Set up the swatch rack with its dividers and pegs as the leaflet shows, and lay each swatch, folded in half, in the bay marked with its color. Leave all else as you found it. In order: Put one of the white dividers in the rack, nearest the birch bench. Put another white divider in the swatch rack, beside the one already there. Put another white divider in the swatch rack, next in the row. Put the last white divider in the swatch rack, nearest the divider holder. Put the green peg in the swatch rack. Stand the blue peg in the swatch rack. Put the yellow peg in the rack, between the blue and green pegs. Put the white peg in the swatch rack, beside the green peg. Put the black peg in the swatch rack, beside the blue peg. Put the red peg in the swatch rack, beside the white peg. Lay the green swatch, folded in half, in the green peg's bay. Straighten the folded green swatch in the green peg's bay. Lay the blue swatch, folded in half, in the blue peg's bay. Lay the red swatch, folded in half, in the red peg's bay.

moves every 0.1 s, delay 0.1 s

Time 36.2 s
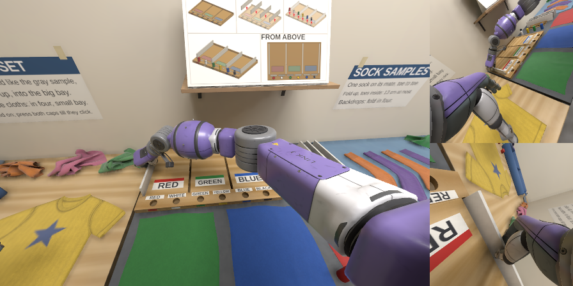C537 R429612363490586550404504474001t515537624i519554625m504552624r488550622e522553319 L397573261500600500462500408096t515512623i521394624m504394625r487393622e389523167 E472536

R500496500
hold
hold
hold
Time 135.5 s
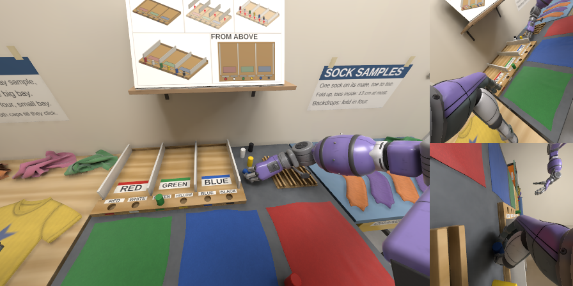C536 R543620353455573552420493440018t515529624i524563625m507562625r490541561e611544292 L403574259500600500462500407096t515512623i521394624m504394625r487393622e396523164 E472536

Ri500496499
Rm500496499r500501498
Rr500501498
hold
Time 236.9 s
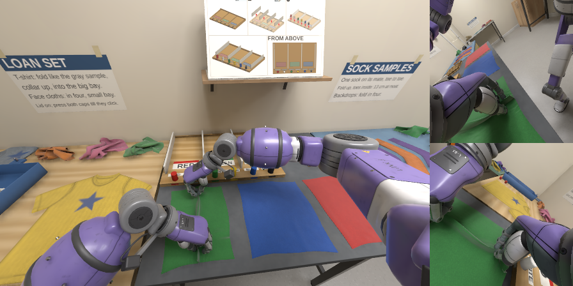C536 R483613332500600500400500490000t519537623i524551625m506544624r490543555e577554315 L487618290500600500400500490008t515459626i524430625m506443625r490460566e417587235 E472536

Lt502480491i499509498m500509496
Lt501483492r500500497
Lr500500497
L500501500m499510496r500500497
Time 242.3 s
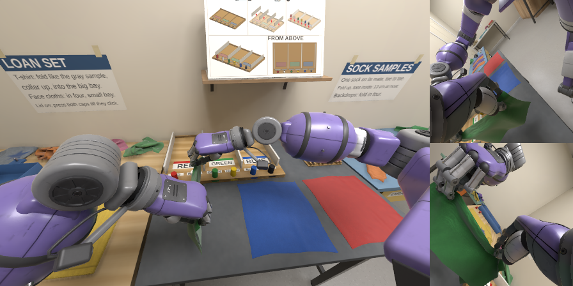C536 R485574332448581526415454474000t519538623i524551625m506545624r490543555e599543302 L487578290498598521401500489000t517452623i523436624m506443625r490457556e413571248 E472536

R500492499501499502500 L500492500500501500500
L500495500
hold
hold
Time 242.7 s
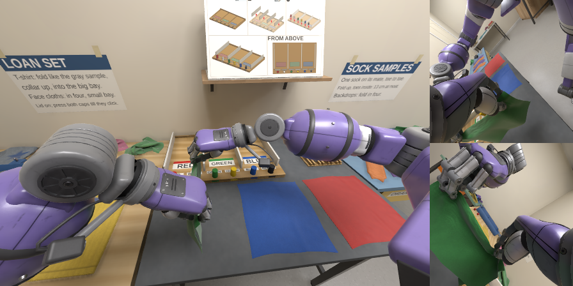C536 R485571331446580527417452472000t519538623i524551625m506545624r490543555e600543302 L487575290498598521400500490000t517452623i523436624m506443625r490457556e413570250 E472536

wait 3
B501497500
B504491500
R501500501500500501500 B507484500
B509478500
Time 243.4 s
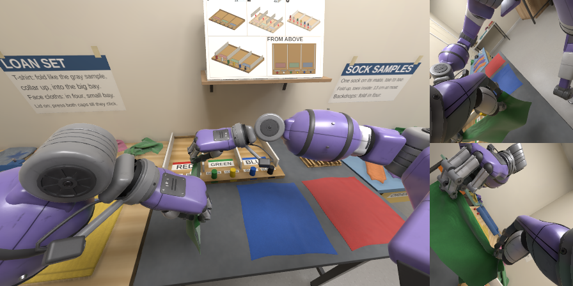C536 R486571332446579527417452472000t519538623i524551625m506545624r490543555e601543302 L488575291498598521400500490000t517452623i523436624m506443625r490457556e413570250 E472536

B511473500
B512470500
B513467500
B513466499
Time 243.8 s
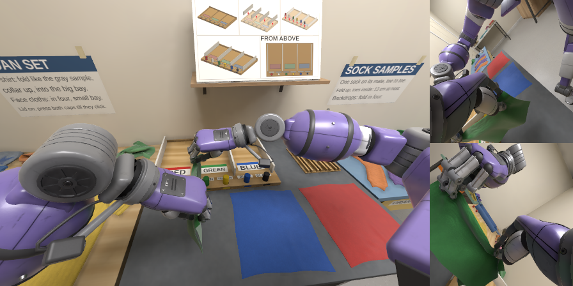C536 R487574332445579527417452473000t519538623i524551625m506545624r490543555e601546300 L489578291498598521400500491000t517452623i523436624m506443625r490457556e413573250 E472536

B513466499
B513468500
B512470500
R499500500 B511474500
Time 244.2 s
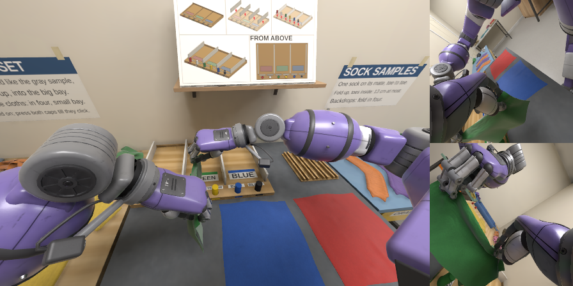C536 R492570332445579527417452472000t519538623i524551625m506545624r490543555e606542300 L494574290498598521400500490000t517452623i523436624m506443625r490457556e419569249 E472536

B509479500
B506485500
B503492500
L499499498
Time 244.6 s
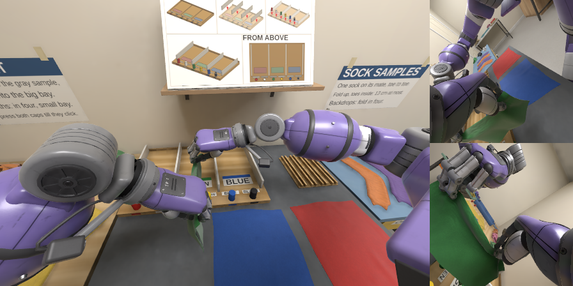C536 R480574329445579527417452473000t519538623i524551625m506545624r490543555e595546298 L482578288498598521400500491000t517452623i523436624m506443625r490457556e407573247 E472536

hold
hold
hold
hold
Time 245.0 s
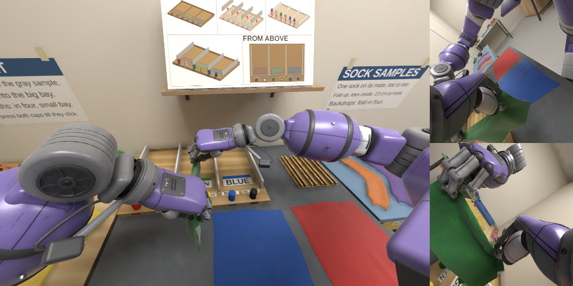C536 R480574329445579527417452473000t519538623i524551625m506545624r490543555e595546299 L482578288498598521400500491000t517452623i523436624m506443625r490457556e408573248 E472536

hold
hold
hold
hold
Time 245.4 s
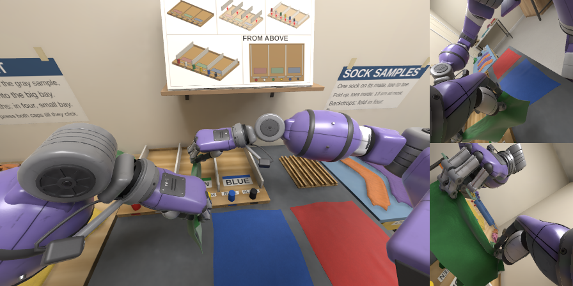C536 R480574329445579527417452473000t519538623i524551625m506545624r490543555e595546298 L482578288498598521400500491000t517452623i523436624m506443625r490457556e408573248 E472536

R500500500
hold
hold
hold
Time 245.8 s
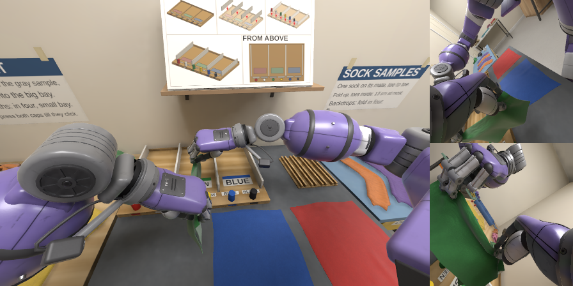C536 R480574329445579527417452473000t519538623i524551625m506545624r490543555e595546298 L482578288498598521400500491000t517452623i523436624m506443625r490457556e408573248 E472536

hold
hold
hold
hold
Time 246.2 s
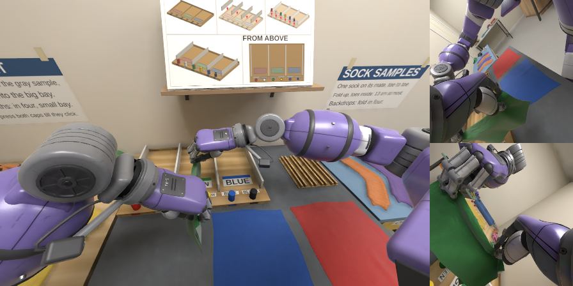C536 R480574329445579527417452473000t519538623i524551625m506545624r490543555e595546298 L482578288498598521400500491000t517452623i523436624m506443625r490457556e408573248 E472536

hold
R500500501 L500500501
R499501505 L499501505
R499503511 L499502511501500500500
R498505518501499501500 L498504518
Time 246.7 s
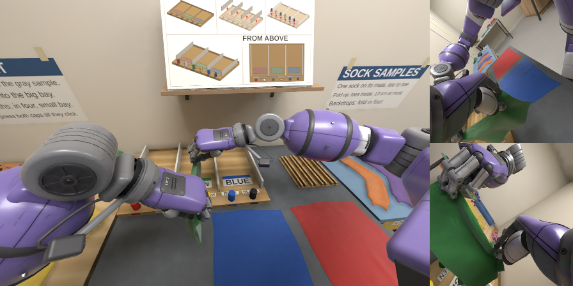C536 R480574330445579527417452473000t519538623i524551625m506545624r490543555e595546299 L482578289498598521400500491000t517452623i523436624m506443625r490457556e408573248 E472536

R497505523 L498505523502500500500
R497505525501500501500 L497505524
R497506526502500501500 L497505525502500501500
R497505525502500501500 L498505525503500501500
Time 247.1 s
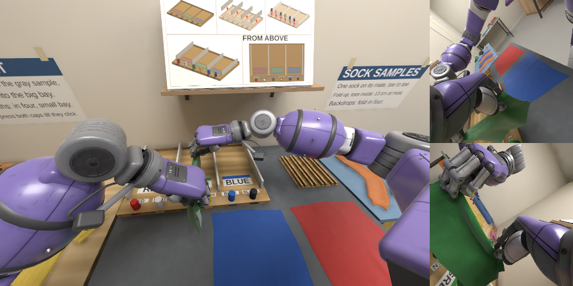C536 R479576339444578527418451471000t519538623i524551625m506545624r490543555e591550301 L481580298498597523400500491000t517452623i523436624m506443625r490457556e409572250 E472536

R498505525501500501500 L498504525
R498505525501500501500 L497504525502499500500
R497503526 L498503525502499500500
R497502526e485504509 L498502525502500500500
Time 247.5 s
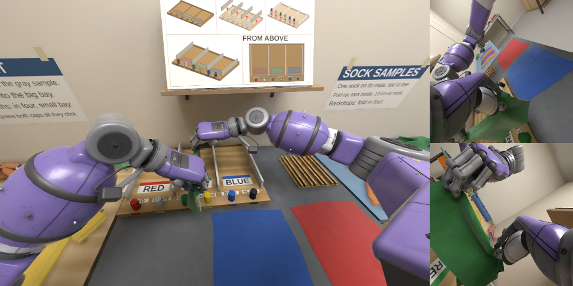C536 R478579350442577528419450470000t519538623i524551625m506545624r490543555e585555305 L480582309497597525400500490000t517452623i523436624m506443625r490457556e412571253 E472536

R498501526e484502510 L498502526502500500500
R498502526e483503509 L498502526503500500500
R498502526e481505509 L498502525
R498502526e481503509 L498502525502500500500
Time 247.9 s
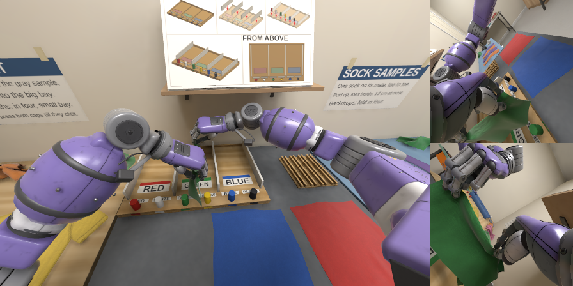C536 R477579361442577529419450470000t519538623i524551625m506545624r490543555e578557308 L479583320497596528400500490000t517452623i523436624m506443625r490457556e415569257 E472536

R499502526 L499502525502500500500
R501502526 L502502525
R504502525 L505502524
R509503522 L509503522
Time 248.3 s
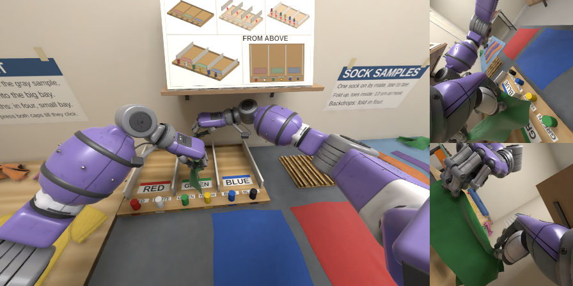C536 R477581373442577529419450470000t519538623i524551625m506545624r490543555e569559312 L479584332498595530400500491000t517452623i523436624m506443625r490457556e420566261 E472536

R513504520 L513504520501500501500
R518507515 L518506515
R521509509 L521508509e513497507
R518508504 L518508504e506497503
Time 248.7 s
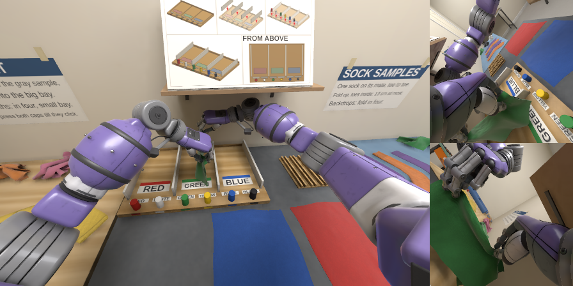C536 R482582381442576529419450470000t519538623i524551625m506545624r490543555e565559314 L484586340497595530400500491000t517452623i523436624m506443625r490457556e428563266 E472536

R513506502 L514506501e503497502
R507503501 L507503500e501498501
L502501500
hold
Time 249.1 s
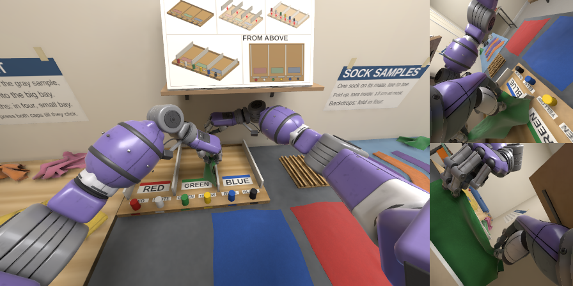C536 R488585382442576529419450470000t519538623i524551625m506545624r490543555e566559313 L490588341497595530400499491000t517452623i523436624m506443625r490457556e430562268 E472536

hold
hold
hold
hold
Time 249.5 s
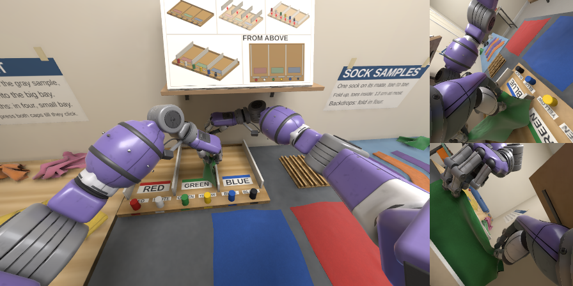C536 R488585382442577529419450470000t519538623i524551625m506545624r490543555e567559313 L490588341497595531400500491000t517452623i523436624m506443625r490457556e430561268 E472536

hold
hold
hold
hold
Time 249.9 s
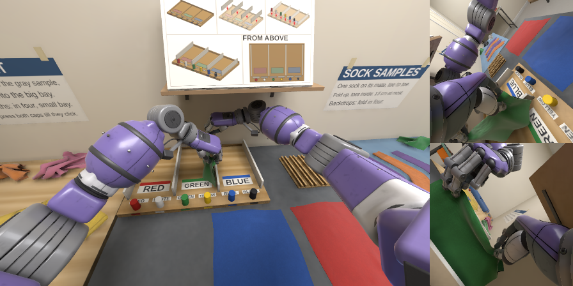C536 R488585382443577529419450470000t519538623i524551625m506545624r490543555e567559313 L490588341497595531400500491000t517452623i523436624m506443625r490457556e430562268 E472536

hold
hold
hold
hold
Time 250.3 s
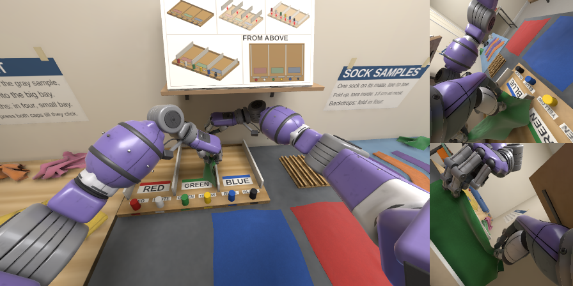C536 R488585382443577529419450470000t519538623i524551625m506545624r490543555e567559313 L490588341497595531400500491000t517452623i523436624m506443625r490457556e430562268 E472536

hold
hold
hold
hold
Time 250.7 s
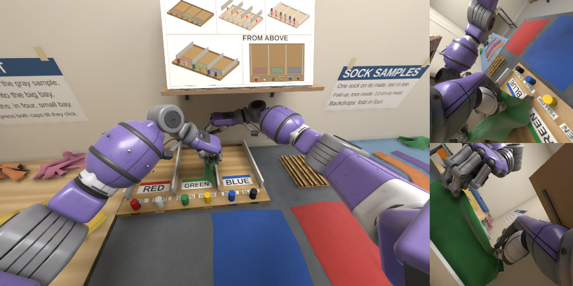C536 R488585382443577529419450470000t519538623i524551625m506545624r490543555e567559313 L490588341497595531400500491000t517452623i523436624m506443625r490457556e430562268 E472536

hold
hold
R499500500 L499500500
R492500500500499500500 L493500499
R484500499 L485500498500499499500
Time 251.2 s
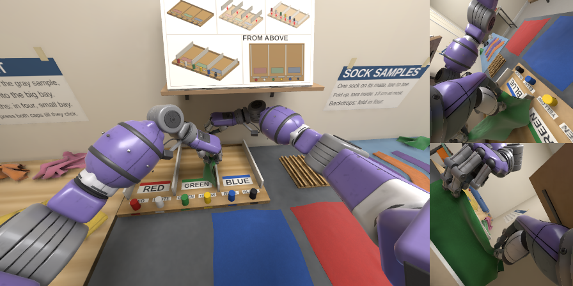C536 R488585382443577529419450470000t519538623i524551625m506545624r490543555e566559313 L490588341497595531400500491000t517452623i523436624m506443625r490457556e430562268 E472536

R475500498 L475501497
R469499497e486498505 L469501496
R466499496 L466500496
R466500497 L466500496
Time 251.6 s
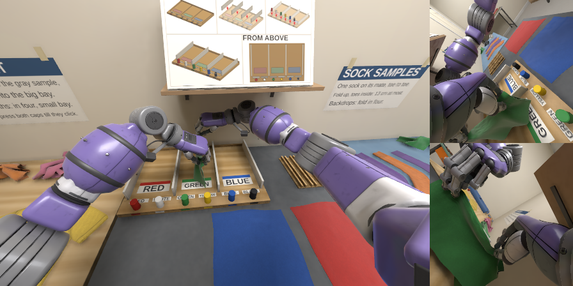C536 R476585381442577528419450469000t519538623i524551625m506545624r490543555e561559315 L478588340497595531401501490000t517452623i523436624m506443625r490457556e424563264 E472536

R466501497 L467500497
R466500497 L466500497
R473501497 L472502497
R479503497 L479504498
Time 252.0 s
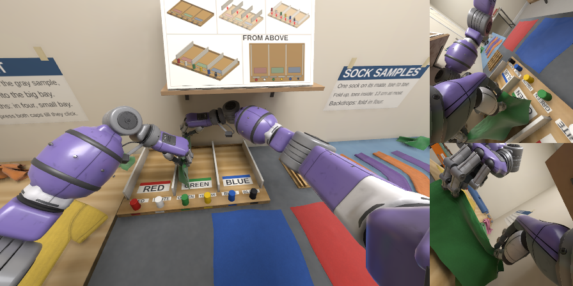C536 R462585380442577528419450469000t519538623i524551625m506545624r490543555e552560317 L464589338497595531401501490000t517452623i523436624m506443625r490457556e416563260 E472536

R488506499 L489507498
R496507500 L496508499
R500505500 L500505500
hold
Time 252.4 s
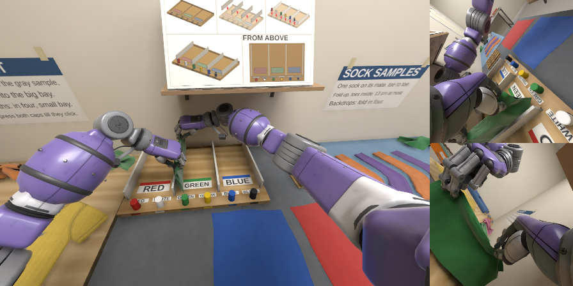C536 R457587379442577528419450469000t519538623i524551625m506545624r490543555e547561317 L460591338497595530401501490000t517452623i523436624m506443625r490457556e414565258 E472536

R500501500
hold
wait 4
R508502501 L507501501
R516504502501501500500 L515503502501501501500
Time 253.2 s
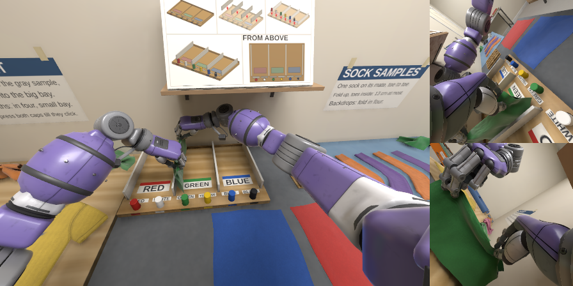C536 R457588379442577528419450469000t519538623i524551625m506545624r490543555e547561317 L460592338497595531401500490000t517452623i523436624m506443625r490457556e414565258 E472536

R519505503501501498500e514498499 L518504502
R517505502500502497500e513495500 L516504501
R515504501500502496500 L514504501
R515505502500502495500 L514506501
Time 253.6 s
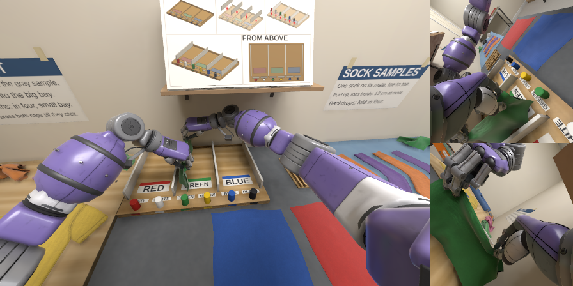C536 R464590380445578530417452471000t519538623i524551625m506545624r490543555e553561316 L466593339497595531400500491000t517452623i523436624m506443625r490457556e417565259 E472536

R515508502501502494500 L515508501
R516509501501503494500 L515509502
R516510501501503493500 L515509502
R515511501500503493500 L515510501
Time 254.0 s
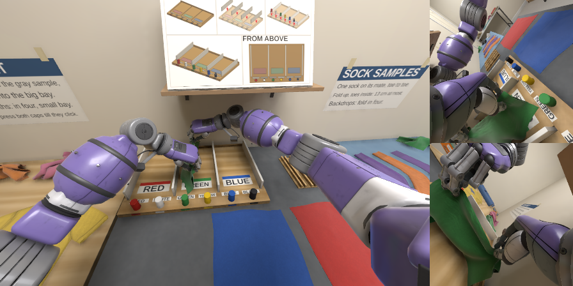C536 R472593381453582533412460473000t519538623i524551625m506545624r490543555e558560316 L473597340497595531400500491000t517452623i523436624m506443625r490457556e421567261 E472536

R513512502500504493500 L513512501
R511513501501503492500 L512514501
R511513501501503492500 L512514501
R510513501501503493500 L510513501
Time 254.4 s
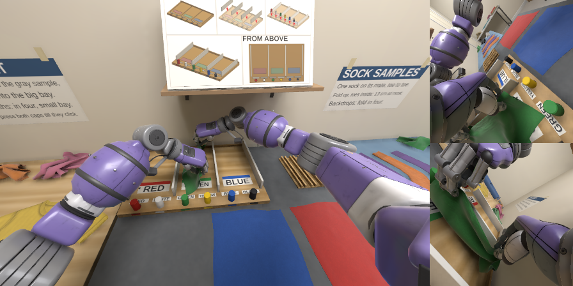C536 R478599381464586535407470478000t519538623i524551625m506545624r490543555e562559315 L479602340497595531400500491000t517452623i523436624m506443625r490457556e425570262 E472536

R507512501501503494500 L508512500
R505510501501503495500 L506512500
R503508501501502495500 L504511500
R503509500500502495500 L504510500
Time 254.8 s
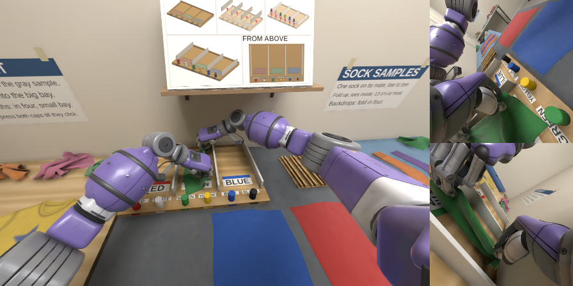C536 R482604382474589538404479482000t519538623i524551625m506545624r490543555e564558315 L482607341497595531400500491000t517452623i523436624m506443625r490457556e428572262 E472536

R502509500500502495500 L504510500
R503508500501502495500 L504510500e501502500
R501505500e500496502 L502506500
hold
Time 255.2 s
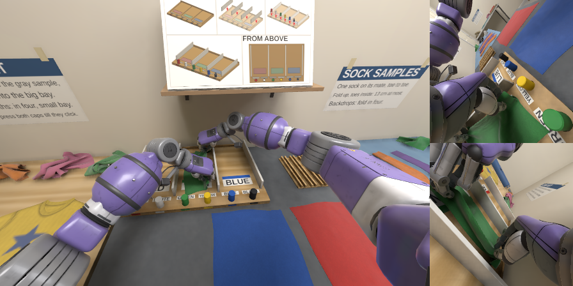C536 R483608382482590539402487485000t519538623i524551625m506544624r490543555e563557315 L484612341497595531400500491000t517452623i523436624m506443625r490457556e429573261 E472536

L500500500
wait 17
Rt499516493i498492496m499494496r500500501 Lt500489495m500508496r500500501
Rt498507497i499500499m500504499r500499505 Lt499501499i500501500m500501498r500501504
Rt496495500i500510500m501516501r500498508 Lt498515501i500499501m500494500r500501505
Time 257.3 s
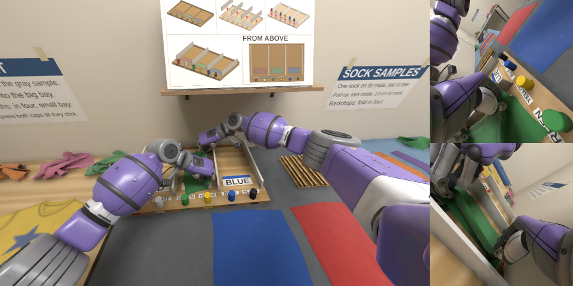C536 R483608382482590539402487485000t519538623i524551625m506545624r490543556e564556315 L484612341497595531400500491000t517452623i523436624m506443625r490457556e429573261 E472536

Rt496491502i500512501m500518502r500499507 Lt498520502i500498502m500491501r500503507
Rt496488502i500512501m499518502r500499505 Lt498519502m501491501r500502507
R500500500t499493501i500506501m499508501r500499503 Lt500510501m500496500r500501505
Rt500498500r500499502 Lt500503500m500499500
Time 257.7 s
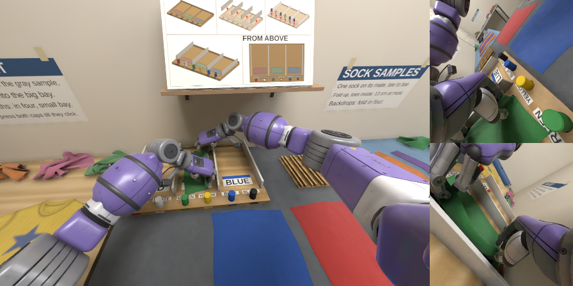C536 R483608382482590539402487485017t515531624i524563625m507563625r490541564e564556315 L484612341497595531400500491020t515469624i523434626m506435626r490460564e429573261 E472536

Rm500499500
Ri500499500 Li500500499
hold
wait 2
R500495499499500501500 L500494499
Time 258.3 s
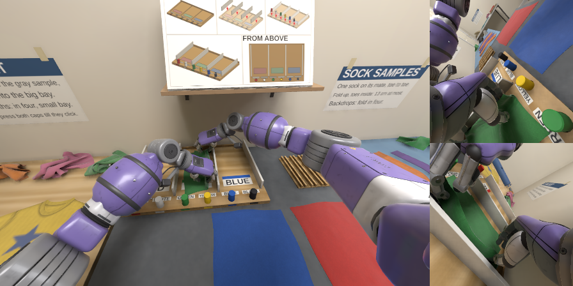C536 R483608382482590539402487485021t515529624i524565626m506565625r490540566e564556315 L484612341497595531400500491023t515473624i523434625m506434625r490460566e429573261 E472536

R501490498499499501500 L500488498
R501488498499499502500 L500485498
R501489498499499503500 L500485497
R502487495499497505500 L498482494
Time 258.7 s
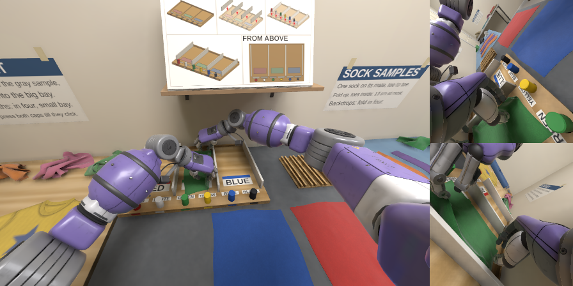C536 R483604381480590538403485484021t515529624i524564626m506565625r490540566e565556315 L484607340497595531400500491023t515473624i523434625m506434625r490460566e428572262 E472536

R503484490499496509500 L496479490
R503483487499495510500 L496478487
R503484489499496510500 L496479488
R501491494 L497486493
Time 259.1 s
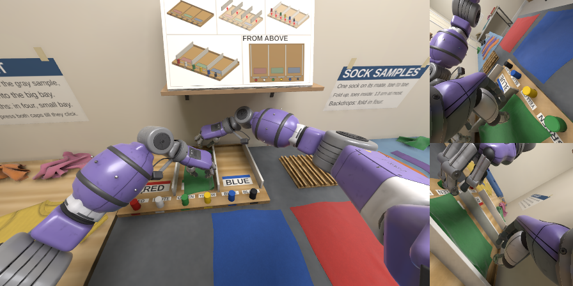C536 R484597377466587535406473478021t515529624i524564626m506565625r490540566e570556313 L483598335497595532400500491023t515473624i523434625m506434625r490460566e424570261 E472536

R500498498500499502500
hold
hold
hold
hold
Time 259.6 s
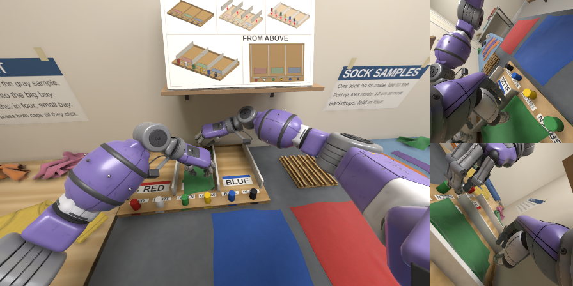C536 R484596375463586535408469477021t515529624i524564626m506565625r490540566e572557312 L482596334497595531400500491023t515473624i523434625m506434625r490460566e422569260 E472536

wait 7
L500500491498500500500t500506500i500494500m500494500
L499500480496500499500t500511500i500488500m500489500
R499500499 L498500469493500499500t500516500i500484500m500484500
L497500462491500499500t500516500i500484500m500484500
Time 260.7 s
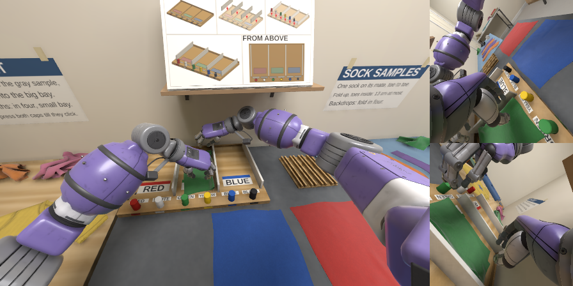C536 R484596376463586535408469477021t515529624i524564626m506565625r490540566e572557312 L482596330497596529400500491034t515478624i523429625m506429626r490460566e420570259 E472536

L497500459491500499500
L497502458491500499500t500506500
L497505457491500499500e484507482
L497507458491500499500
